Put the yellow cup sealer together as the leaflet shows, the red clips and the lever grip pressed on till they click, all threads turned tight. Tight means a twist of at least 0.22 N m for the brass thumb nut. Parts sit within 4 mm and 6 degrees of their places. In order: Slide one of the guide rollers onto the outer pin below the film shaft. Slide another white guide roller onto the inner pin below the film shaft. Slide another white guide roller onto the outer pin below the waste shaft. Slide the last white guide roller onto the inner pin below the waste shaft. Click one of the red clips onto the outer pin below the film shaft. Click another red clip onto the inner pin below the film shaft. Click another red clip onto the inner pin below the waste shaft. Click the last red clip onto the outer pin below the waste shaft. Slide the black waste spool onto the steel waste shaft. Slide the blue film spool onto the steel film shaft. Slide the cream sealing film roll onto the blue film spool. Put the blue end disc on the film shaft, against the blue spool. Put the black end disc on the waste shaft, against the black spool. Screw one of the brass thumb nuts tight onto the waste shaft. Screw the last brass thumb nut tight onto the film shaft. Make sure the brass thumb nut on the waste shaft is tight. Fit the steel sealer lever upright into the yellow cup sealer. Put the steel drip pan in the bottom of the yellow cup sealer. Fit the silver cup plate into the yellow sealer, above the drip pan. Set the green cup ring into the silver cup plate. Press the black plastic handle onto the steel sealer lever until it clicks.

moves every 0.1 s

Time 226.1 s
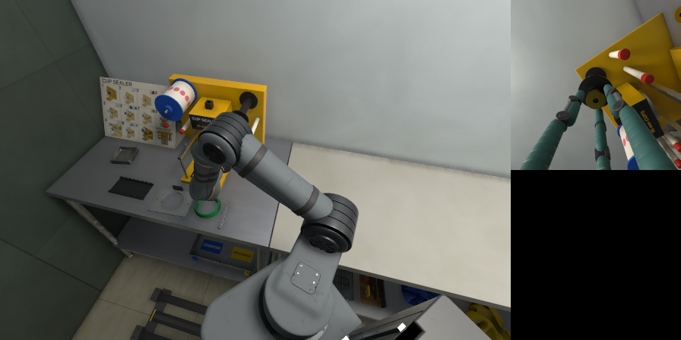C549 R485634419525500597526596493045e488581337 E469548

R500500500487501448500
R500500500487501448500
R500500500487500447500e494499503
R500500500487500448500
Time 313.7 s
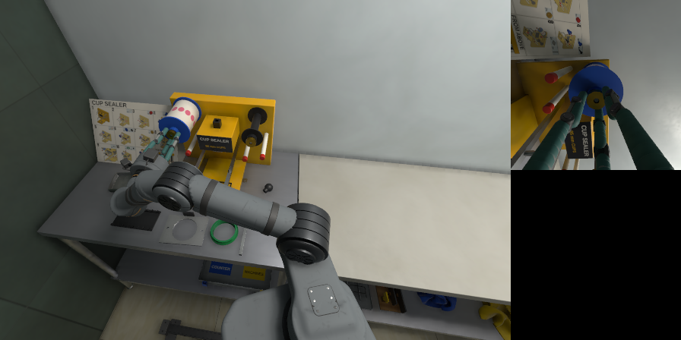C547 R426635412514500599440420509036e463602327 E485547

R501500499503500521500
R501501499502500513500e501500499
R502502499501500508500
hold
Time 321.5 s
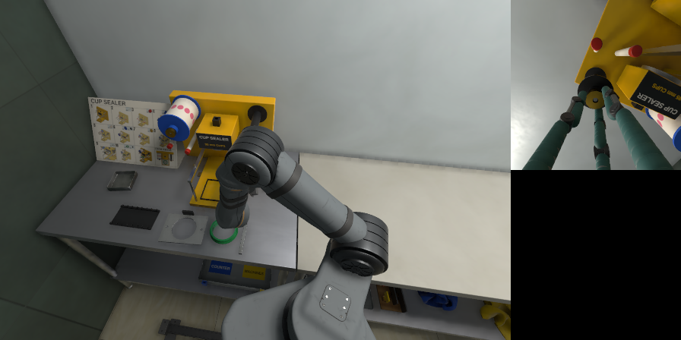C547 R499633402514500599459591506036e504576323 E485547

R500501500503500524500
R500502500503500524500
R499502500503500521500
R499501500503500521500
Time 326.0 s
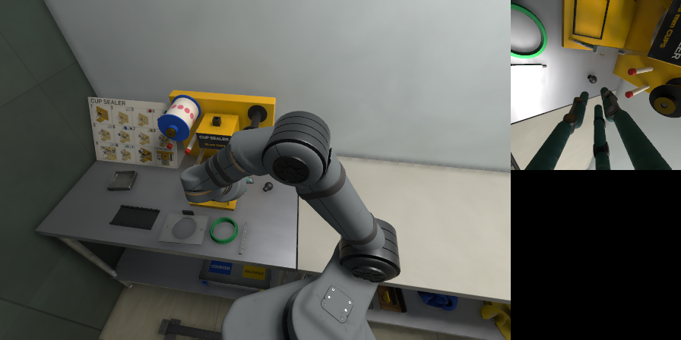C547 R495654369527577558432473568029e519562312 E485547

R497521484486508509500
R497522483486508510500
R498522483485507510500
R498523483485507510500
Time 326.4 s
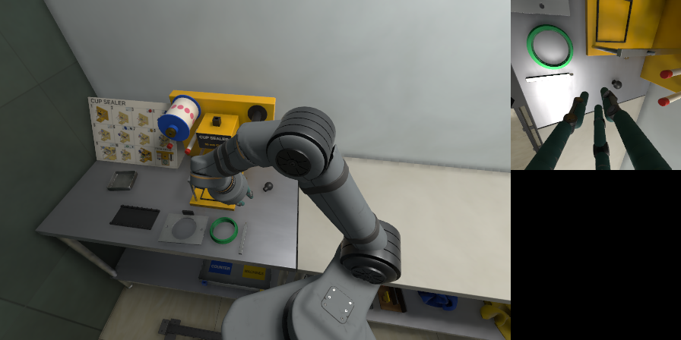C547 R494663362521590538443480580029e521562315 E485547

R497524483485507510500
R497525483486507510500
R497525483486507510500
R497527482485508510500
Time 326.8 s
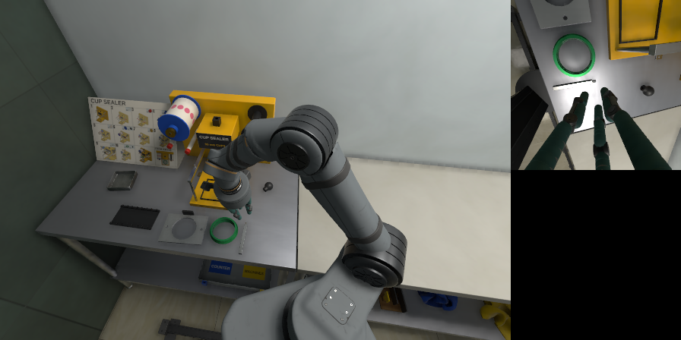C547 R492674355510598516455490589029e523564320 E485547

R497528482485508510500e505512513
R498529485488506509500
R499529490492504506500
R499525495495502503500
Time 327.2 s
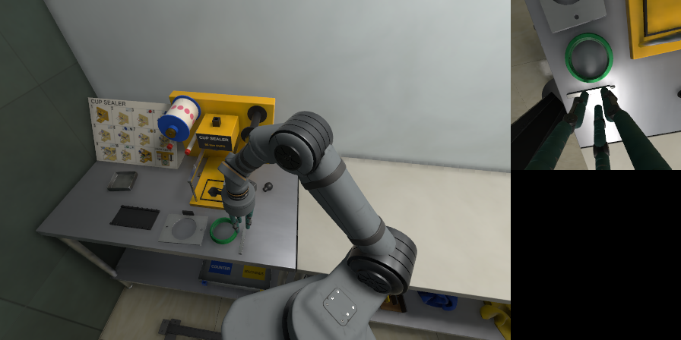C547 R491687349500600500464500593029e524570325 E485547

R499517498
R500508499500500501500
R501503499
hold
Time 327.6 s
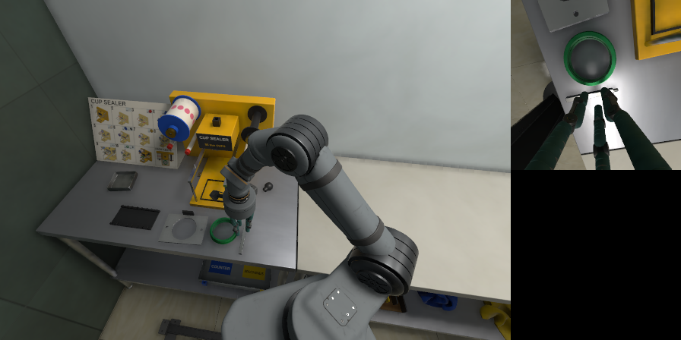C547 R491691349499600500464500593029e523573327 E485547

hold
hold
R501509500
R502517500501501500500
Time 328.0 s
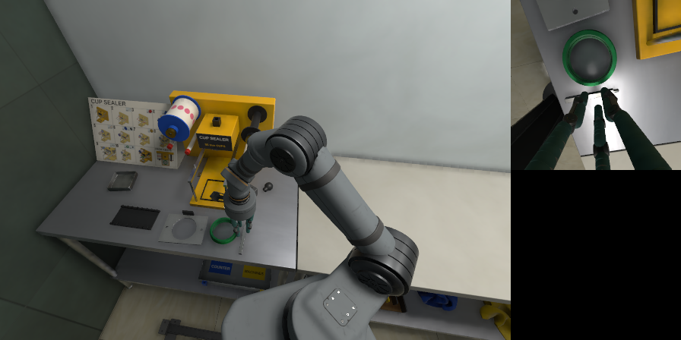C547 R491693349499600500464500593029e522573327 E485547

R501520500
R500517500
R500513500
R500509500
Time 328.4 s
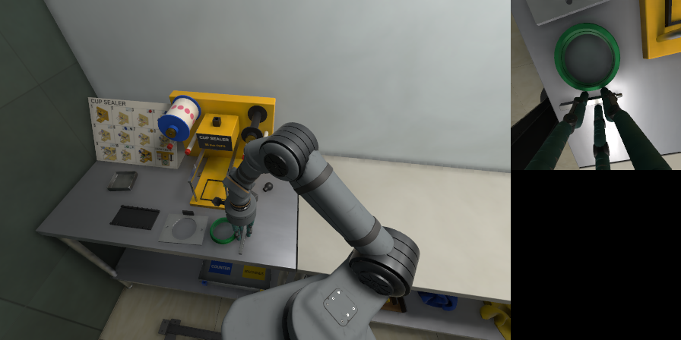C547 R491700349499600500464499593029e520578329 E485547

hold
hold
R500500500500500500471
hold
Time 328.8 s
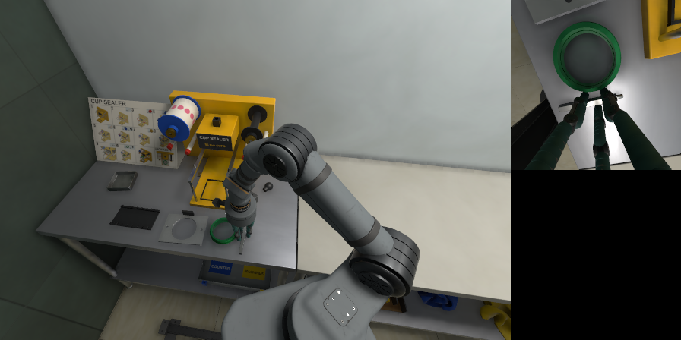C547 R491701349499600500464499593026e519579329 E485547

hold
hold
hold
hold
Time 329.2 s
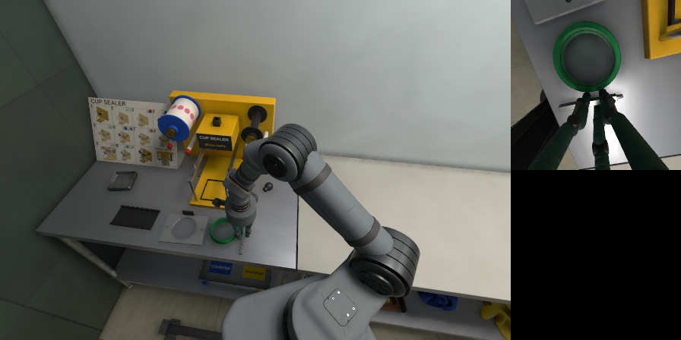C547 R491701349499600500464499593020e519579329 E485547

hold
hold
R500484500
R499467501501500500500
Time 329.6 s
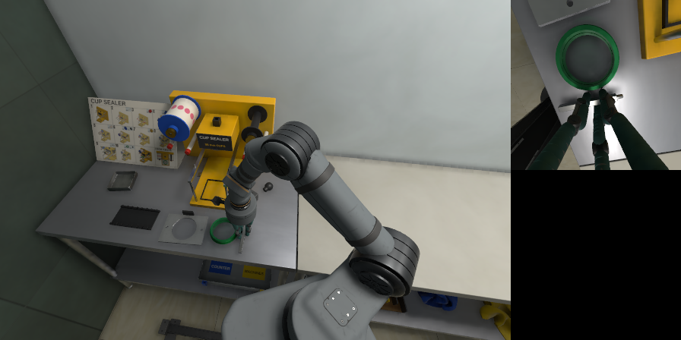C547 R491696349499600501464499593020e520577328 E485547

R497455504505500499500
R494450508509500498500
R490450514514500497500
R488452519517500497500
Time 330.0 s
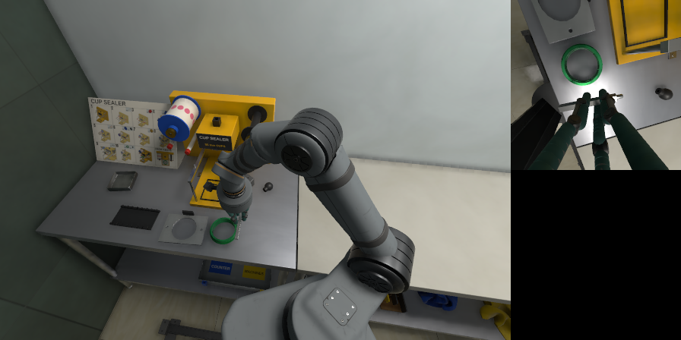C547 R488675354501599517464485592020e525565320 E485547

R487453523519500497500
R487454525519500496500e501493483
R487457527519500496500
R487458528520501497500
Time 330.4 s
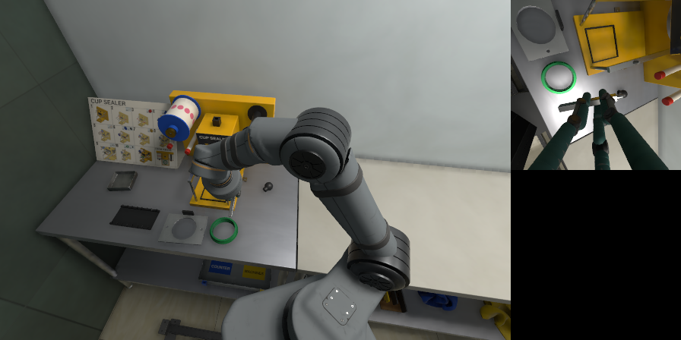C547 R483656365506590543463462585020e526561313 E485547

R487459529520500497500
R488460530520500497500
R488461532520500497500
R488462533520500497500
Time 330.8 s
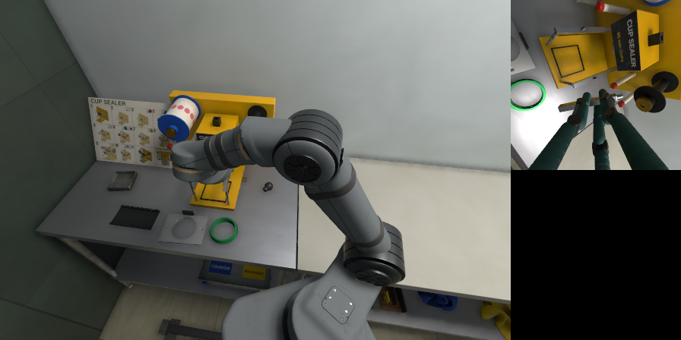C547 R478639378509574566461441571020e523560311 E485547

R489464534519500497500
R489465535519500497500
R489467536520500497500
R489468537520500497500
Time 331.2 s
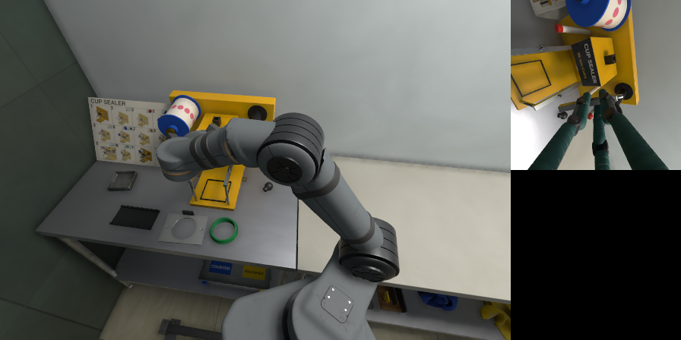C547 R474624393512552584459426552020e517563313 E485547

R489469539520500497500
R490470540519500497500
R490472541519499497500
R490473542520499497500
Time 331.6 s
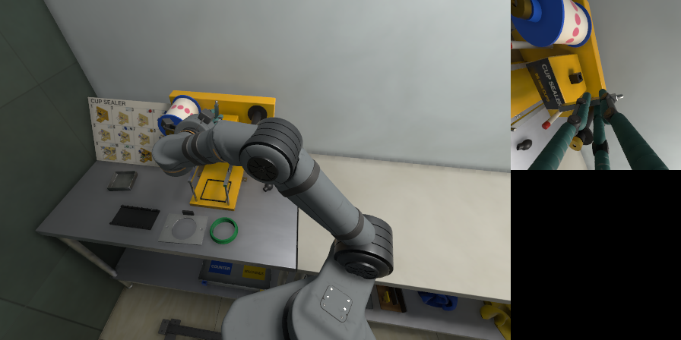C547 R469611411514526595455416530020e511569319 E485547

R491476543520500497500
R491480544518499497500
R493491536514499498500
R496501525510499498500
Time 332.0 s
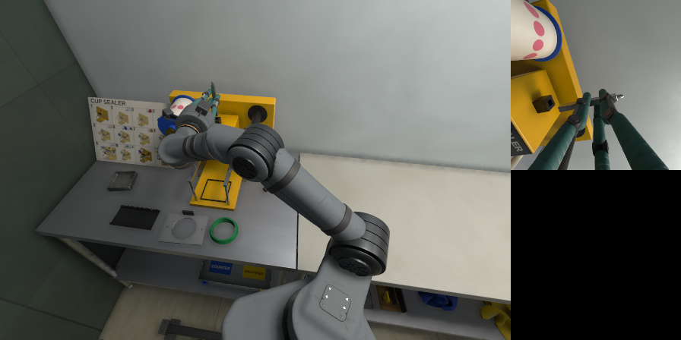C547 R466604427515503599452413510020e504579328 E485547

R498507512506499499500
R499509503
R500506499
hold
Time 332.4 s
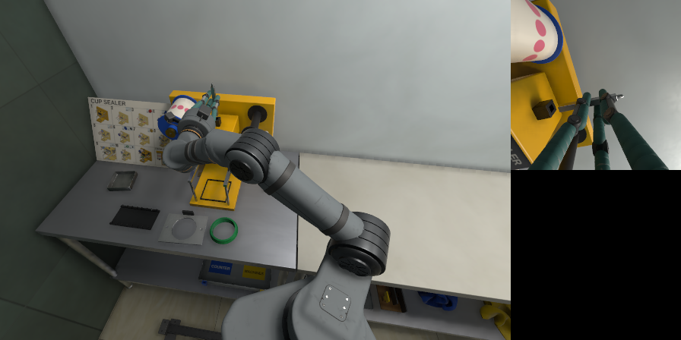C547 R466607429515499599452413507020e502583331 E485547

hold
hold
R497506500504500493500
R493511500508500487500
R490513498511500485500
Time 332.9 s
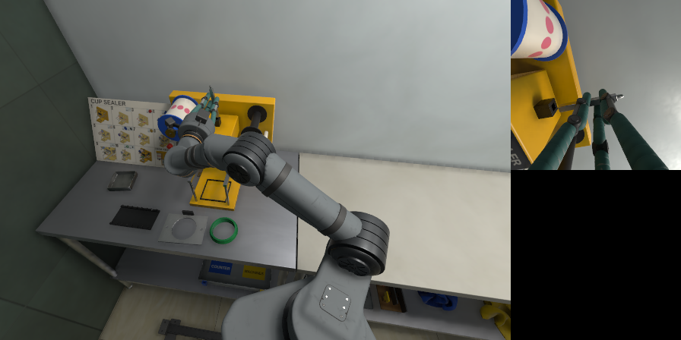C547 R464609429514493599444417502020e500588332 E485547

R490511495510500487500
R493507494506499492500
R496504495
R496503497499500500500
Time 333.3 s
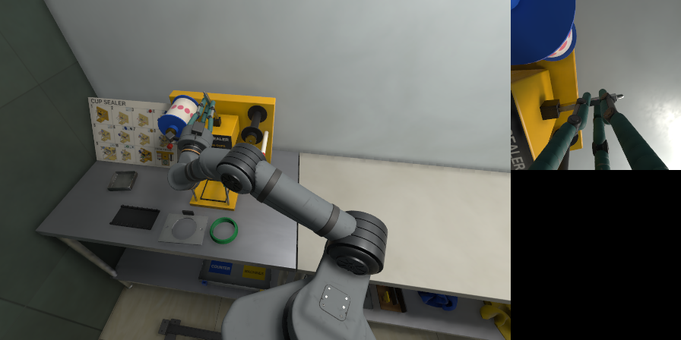C547 R461612427512480597434426493020e496595333 E485547

R495503497
R496503497
R496501497
R498501498496499504500
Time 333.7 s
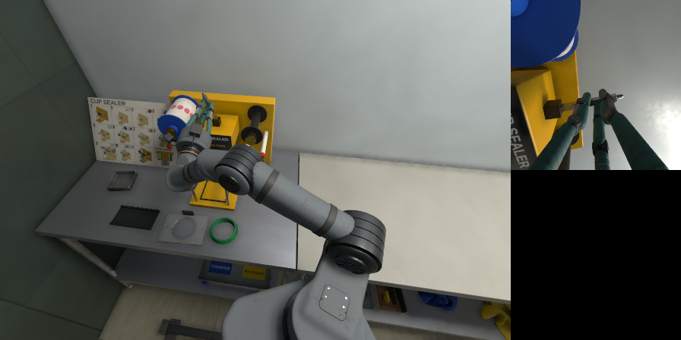C547 R460613426513480597433426494020e495596333 E485547

R501501501493499508500
R503501503492499510500
R504501504492500511500
R505501505493500511500
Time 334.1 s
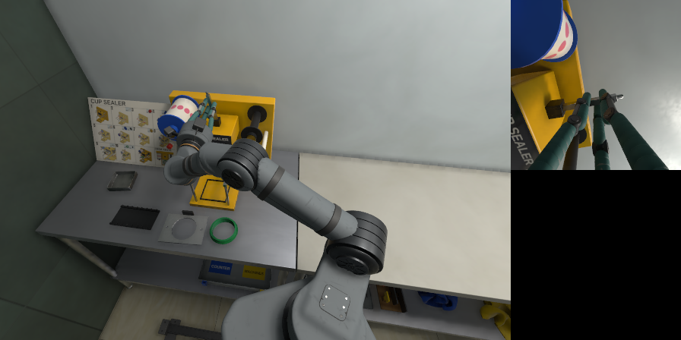C547 R462613428514492599443418502020e498590332 E485547

R505500504494500509500
R503499503496499506500
hold
R500500500500500500500
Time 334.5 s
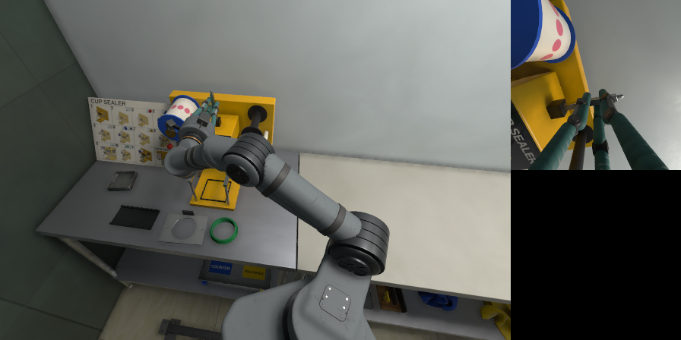C547 R464613429514500599450413507020e500587332 E485547

R499500500
hold
R500500500
R501504501500500501500
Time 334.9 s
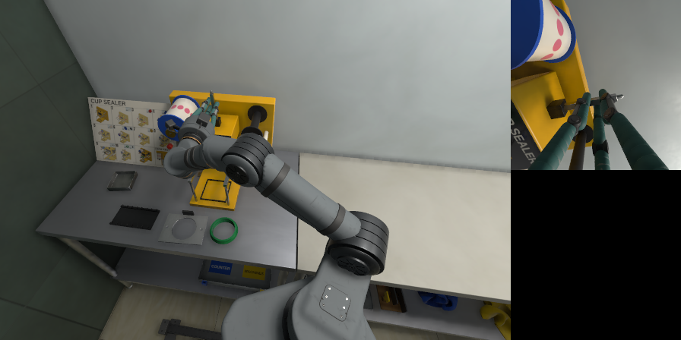C547 R464613429514499599450414507020e500587332 E485547

R501508501
R501511501500500501500
R501512501
R500508501
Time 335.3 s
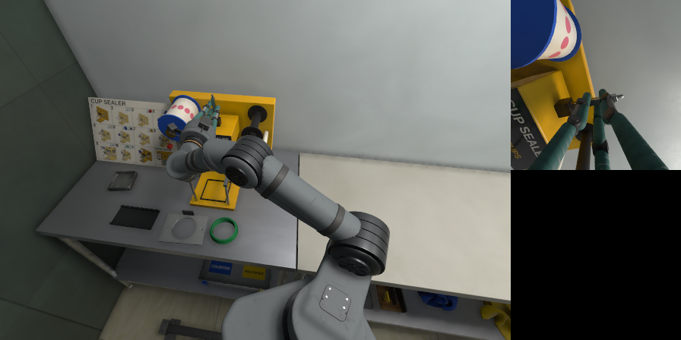C547 R464618430514500599451413507020e500589333 E485547

R500502501500500500500
hold
hold
R500502501500500500514
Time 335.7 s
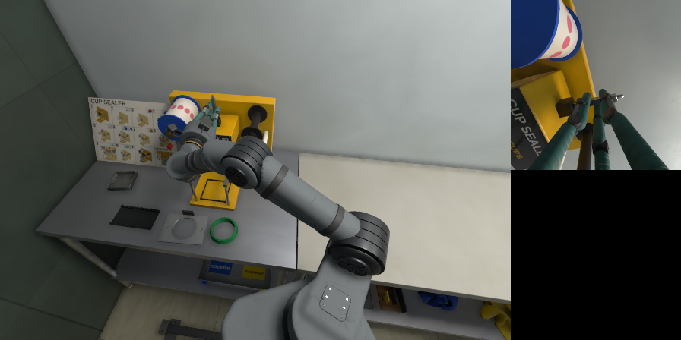C547 R464618430514500599451413507020e499590333 E485547

hold
hold
hold
hold
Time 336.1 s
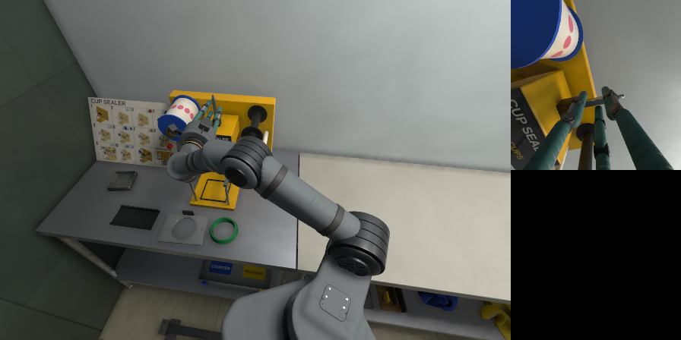C547 R464618430514500599451413507034e500590333 E485547

hold
R499500494
R498500483
R496493475500500500494
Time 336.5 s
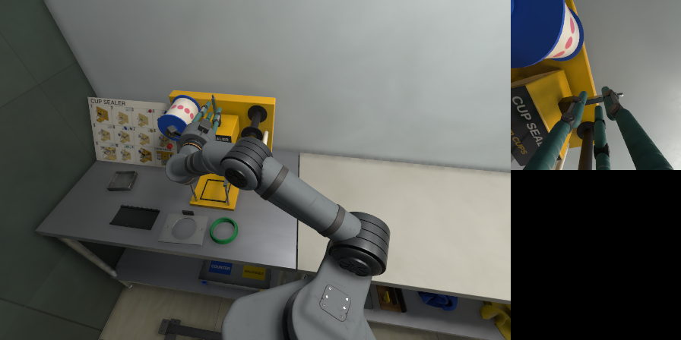C547 R464618426514500599451413507034e499589331 E485547

R496480474
R498470481
R500463492
R500465499
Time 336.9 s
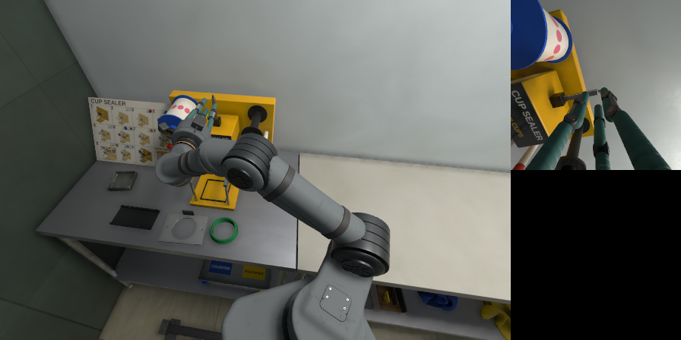C547 R463607418514500599451413507028e502581325 E485547

R500472501
R500483500
R500492500
hold
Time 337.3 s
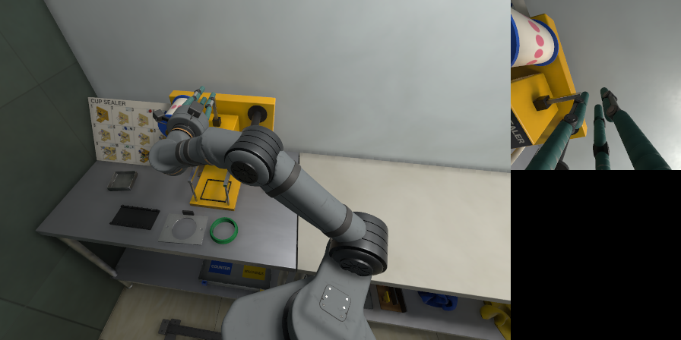C547 R463598418514500599451413507028e503577325 E485547

hold
hold
B501502500
B504510500
